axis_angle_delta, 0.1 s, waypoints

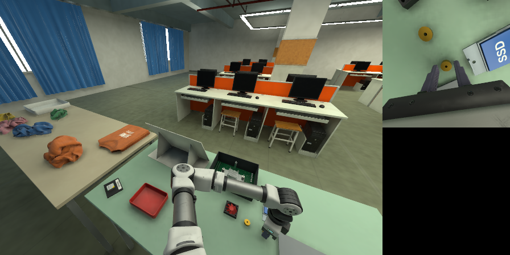R 549 -260 24, 1 0 -100, 81 -58 1, 34. Base. Camera 259 15 671, 85 14 -51, 16 -99 0

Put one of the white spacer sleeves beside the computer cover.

position: 0.2 0.0 1.7; rotation: 0.33 0.76 0.55 0.2; gripper: 2.8
base: 0.0 0.0 0.0
